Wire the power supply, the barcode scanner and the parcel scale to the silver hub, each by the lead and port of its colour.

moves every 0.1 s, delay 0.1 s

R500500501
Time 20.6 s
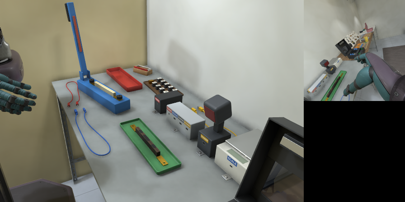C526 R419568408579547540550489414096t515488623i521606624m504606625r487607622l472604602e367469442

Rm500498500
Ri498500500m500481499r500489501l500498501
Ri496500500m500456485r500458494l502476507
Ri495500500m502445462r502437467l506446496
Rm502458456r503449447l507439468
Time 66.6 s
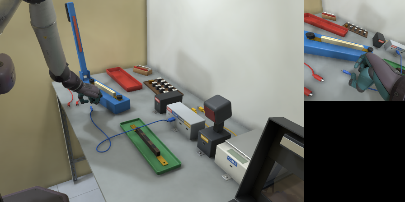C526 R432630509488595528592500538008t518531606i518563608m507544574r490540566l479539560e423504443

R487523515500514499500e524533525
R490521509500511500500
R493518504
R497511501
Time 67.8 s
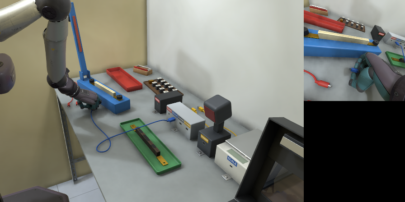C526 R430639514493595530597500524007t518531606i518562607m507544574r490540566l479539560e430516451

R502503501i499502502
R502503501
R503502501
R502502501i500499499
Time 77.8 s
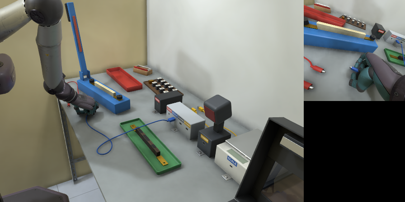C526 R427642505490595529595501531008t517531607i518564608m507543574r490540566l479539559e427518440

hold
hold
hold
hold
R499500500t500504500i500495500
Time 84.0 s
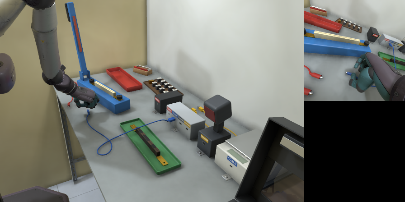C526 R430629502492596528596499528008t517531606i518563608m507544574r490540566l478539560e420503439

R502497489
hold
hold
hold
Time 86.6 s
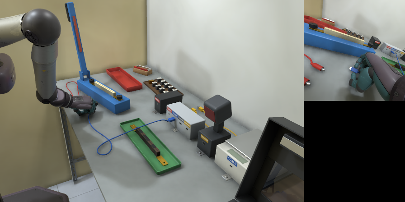C526 R429640506510592537590476537008t517531606i518564608m507544574r490540566l478539560e426529430

Ri500499500
hold
Ri500500499
hold
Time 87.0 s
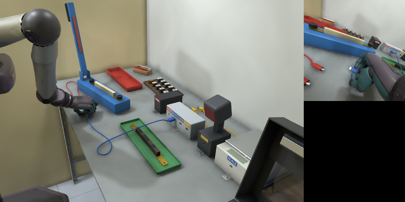C526 R429640506510592537590476537008t517531606i518563608m507544574r490540566l478539560e426529430

hold
hold
Rt500501500i500499500
Rt500505500i500495500
R500500500
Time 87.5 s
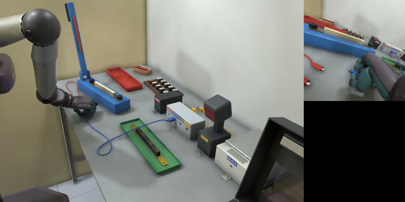C526 R429640506510592537590476537004t517533606i518561608m507544574r490540566l478539560e426529430

Ri501495500
Ri501495500
Rt500501500i501495500
Rt500497500i500499500
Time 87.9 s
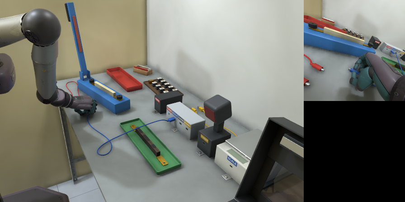C526 R429640506510592537590476537000t517535607i519556608m507544574r490540566l478539560e426529430

Rt500500498i500498498r500500499l501500499
Rt501504497i501496497m500500497r500500497l501500497
Rt501507496i501494496
Rt501506498m500500497r500500497
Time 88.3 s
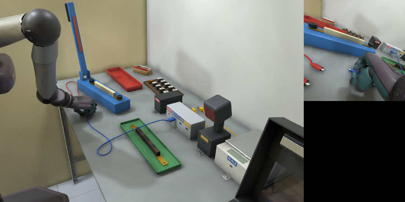C526 R429640506510592537590476537000t518535605i519555607m507544572r490540564l479539557e426529430

Rt501507497i501493497m500500497r500500497l501500498
R499500500m500500497l501500498
Rm500500497r500500497l500500498
R500500501m500500497r500500497l500500498
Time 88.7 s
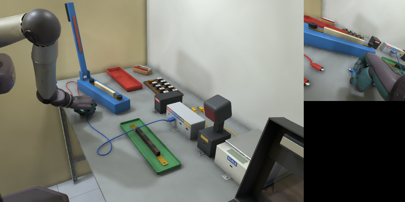C526 R429640506510592537590476537000t518535606i519555607m507544568r490540561l479539555e426529430

R501501501499500503500
R502501502498500507500m500500497r500501497l500501498
R503502503496500510500
R503503504495500512500m500500497l500501498
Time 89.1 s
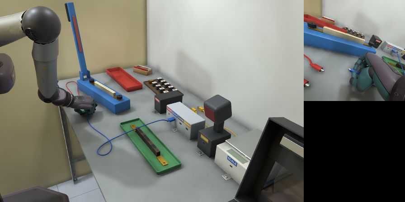C526 R430641506504594535591482537000t518535605i519555607m507544565r490541557l479540552e427526432

R503504504495500513500
R503504503495500513500m500501498r499501499l500501499
R503503502496500510500
R501501501497500506500
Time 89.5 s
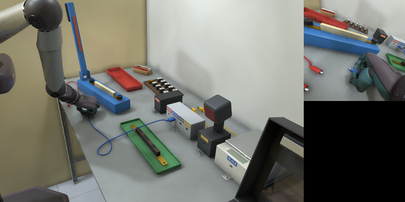C526 R431642507491595530593497538000t518536605i519555607m507545562r490541556l478541551e427519438

Rr500502499
hold
hold
R500500500500500500500t500505498i501495497
Rt500501499i500498499r500499500
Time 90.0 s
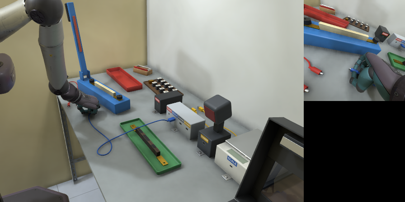C526 R431642507489595528593500538000t518535605i519555607m507545562r490543556l478541551e427517440

Rt500499500i500501500
Rt500496500i500504500
Rt500494500i499507500m500500501r500500501
Rt500494501i499508500m500499505r500500503l501498503
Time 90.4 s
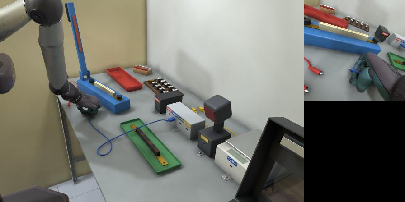C526 R431642507488595528593500538003t518533605i519557607m507545562r490542556l478541551e427517440

Rt500499501m500499506r500499504l501498505
Ri499503501m500500506r500498507l500499504
R499500500t500500501m499500508r500498508l500499506
Rt500504499i501495499m500499505r500499504l500500503
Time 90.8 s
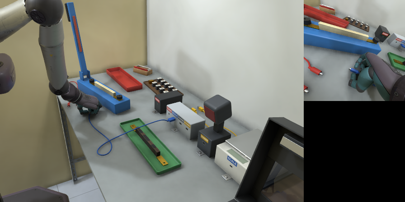C526 R431642507488595528593500538009t518530606i518564608m507544569r490540562l478540556e427517440

R499500500t500506497i501493497m500500499r500501498l501501499
Rt500505498i501495498m500500497r500500497l501501497
Rt499498501i499503501m500500502r500500502l500500502
Rr500500502l500499503
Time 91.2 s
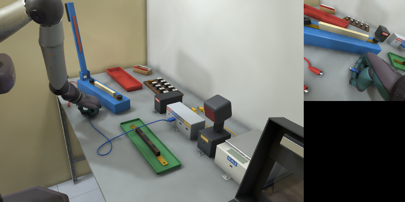C526 R431642507488595528593500538001t518535604i519558606m506544570r490540562l479540556e427517440

Rm500500502r500500502
R499499499t500498501m500500501r500500501l500500501
R499498499t500498501
R499496499
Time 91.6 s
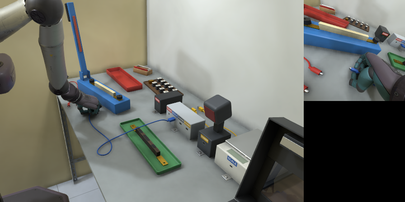C526 R431642507488595528593500538007t517531606i518563608m506543574r490540566l478539559e427517440

R499492499
R500486496
R501481492e488481489
R502481489
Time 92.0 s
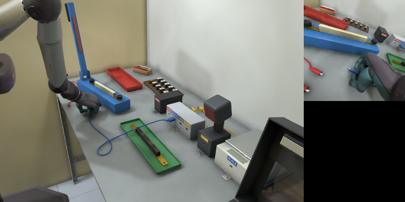C526 R431638506488595528593500538008t517530607i518563608m506543574r490540566l478539559e425513439

R502485489
R501491492
hold
hold
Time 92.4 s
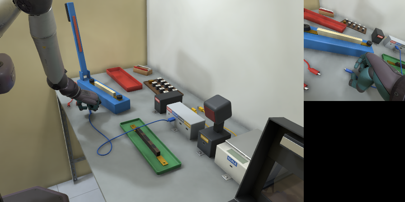C526 R432634503489595528593500538008t517530607i518563608m506543574r490540566l478539559e422509435

hold
Rm499494501
hold
Rm499495502
Rm500497504
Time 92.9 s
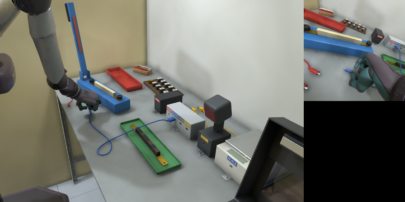C526 R432634503488595528593500538005t517530607i518563608m506537576r490540566l478539559e422509435

Rm500498505
Rm500498505
Rm500498505
Rm500498505
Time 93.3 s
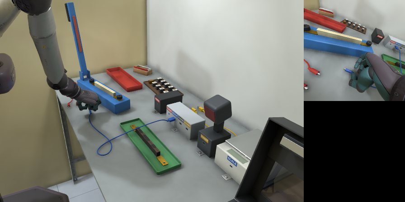C526 R432634503488595528593500538004t517530607i518563608m506535582r490540566l478539559e422509435

Rm500499505
hold
hold
R496502503502499501500
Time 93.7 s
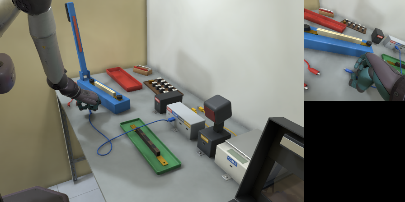C526 R432634503488595529593500538003t517530607i518563608m506533587r490540566l478539559e422509435

R493504507505498502500
R490506510507497503500
R490507510507498503500
R493509507
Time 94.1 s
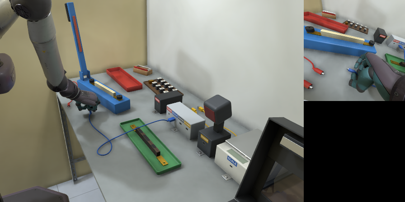C526 R429636506485593534592500540003t517530607i518563608m506533587r490540566l478539559e422514431

R496511504502499501500
R498509501
hold
R500501500
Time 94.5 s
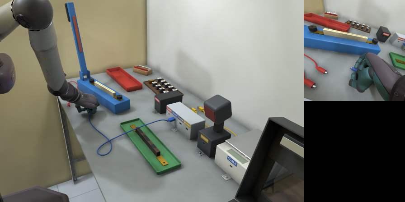C526 R428639507484592535591500541003t517530607i518563607m506533587r490540566l478539559e423518430

R502501501
R503501502
R504501502
R503502502
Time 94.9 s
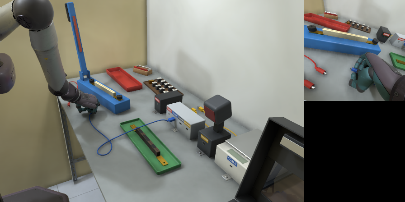C526 R430639508484592535591500541003t517530607i518562606m506533587r490540566l478539559e423518430

R503502502
R503503501
R502503501
R502503501
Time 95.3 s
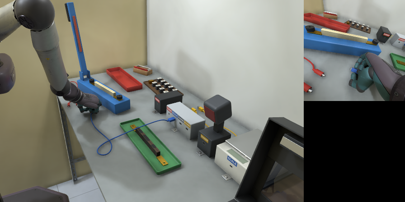C526 R431640508484592535591500541003t517530607i518563608m506533587r490540566l478539559e424519431

R502502501
R502502501
R502503501
R501503501
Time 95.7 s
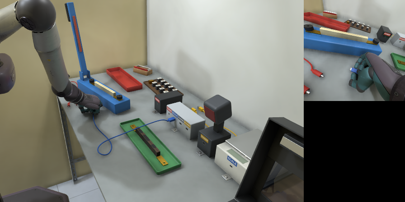C526 R432641509484592535591500541003t517530607i518563608m506533587r490540566l478539559e424520431

R501503501
Rm500500502
Rm500500503
Rm500501506
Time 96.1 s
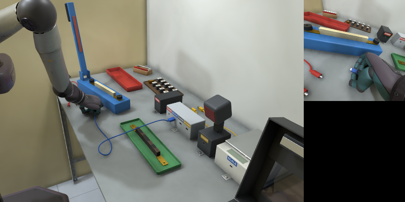C526 R432641509484592535591500541002t517530607i518563608m506532585r490540566l478539559e425520432

Rm500503507
Rm500505508
Rm499506508
Rm499507508
Rm499507508
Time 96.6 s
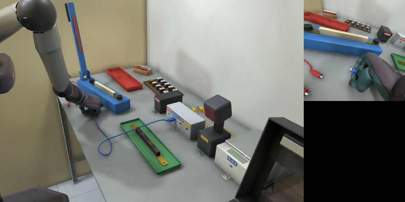C526 R432641509484592535591500541003t517530607i518563608m506533587r490540566l478539559e425520432

Rt500505500i500495500m501509491
R499504500m501510487
R499504500501500500500i501495500
Rt500501500
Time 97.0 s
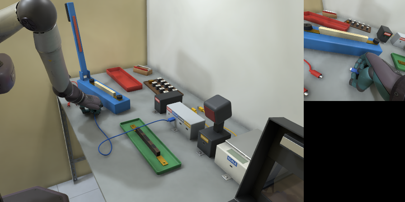C526 R432642509484592535591500541003t518534606i518560608m506543575r490540566l478539559e425521431

R499501500t501508496i502491495m500500498r500500499l501500499
Rt502517490i504482489m500500497r500500497l501500497
Rt503524484i505477483
R499498500m500500497r500500497
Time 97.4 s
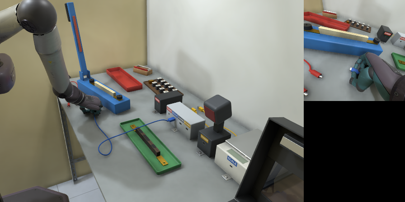C526 R432642509484592536591500541000t518536606i518558607m506543573r490540564l479539558e425521431

R499495500t503521487i505480487m500500497r500500497l500500498
R499490500t503523484i505478484m500500497l501500498
R499484500t502519488i504481488m500500497r500500497l501501498
R499477499t502515491i503484491m500500497r500500497l500501498
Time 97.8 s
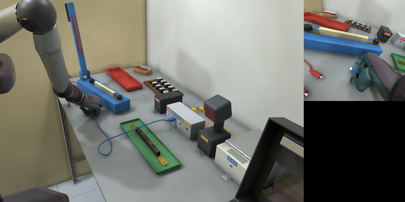C526 R432640509484592536591500541000t518536606i519557607m506544569r491540560l479540555e424519431

R499472500t501510494i502488494m500500497l500500498
R499470500m500500497r500501497l500500498
R499472500m500500497l500501498
R499479500
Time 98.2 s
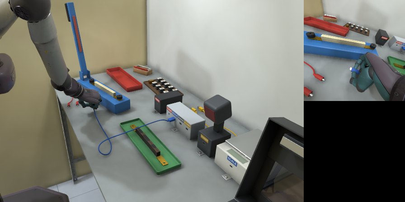C526 R432631509484592536591500541000t517535606i518557608m506544565r491540557l479540552e420509432

R499485500i502489494m500501498r499501499
R499492500
hold
Rr500502499l500501499
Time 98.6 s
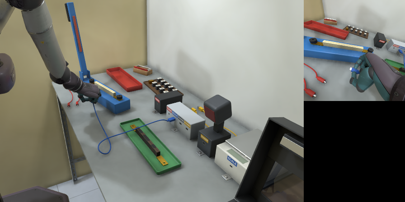C526 R432627509484592536591500541001t517535606i518557608m506545563r490541556l478541551e418505432

hold
hold
R501494498500501500500
R504488495500503500500
R508478491499507500500
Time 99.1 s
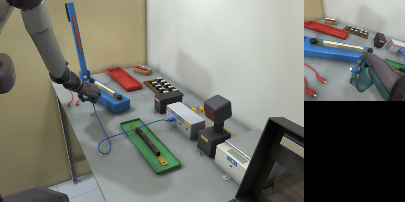C526 R433625509484592536592500540001t517535606i518557608m506545563r490543555l478542551e417504431

R512469488499510501500
R517458485499513501500
R520450482499515501500
R522444479499517500500
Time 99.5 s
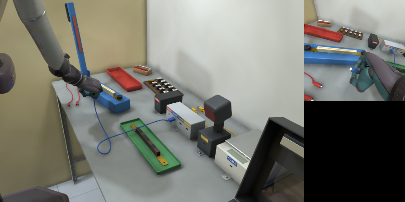C526 R437616505487592537596501530001t517535606i518557608m506545563r490543555l478542551e408490434

R522442478499518500500
R522442478499518501500
R522443479499518501500
R521448481499516501500
